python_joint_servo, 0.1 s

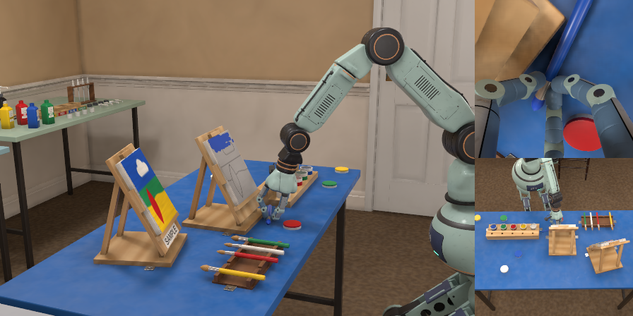R joints -8 27 105 -13 23 -156, 521 57 17, 26 -3 -97, -96 9 -26, 5, tips 0 -19 146, 6 2 146, -6 4 146. Torso joints 177. Base. Camera 427 1634 608, 12 -96 -25, -99 -12 -1
arm.servo_j([-0.133, 0.479, 1.830, -0.222, 0.400, -2.726])
arm.gripper.move(0.005)
arm.move_thumb(0.000, -0.019, 0.146)
arm.move_index(0.006, 0.002, 0.146)
arm.move_middle(-0.006, 0.004, 0.146)
torso.move(0.177)
base.move(0.000, 0.000, 0.000)

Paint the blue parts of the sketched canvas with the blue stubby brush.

arm.servo_j([-0.145, 0.477, 1.832, -0.233, 0.404, -2.704])
arm.gripper.move(0.000)
arm.move_thumb(0.000, -0.014, 0.145)
arm.move_index(0.001, 0.000, 0.143)
arm.move_middle(-0.001, 0.001, 0.142)
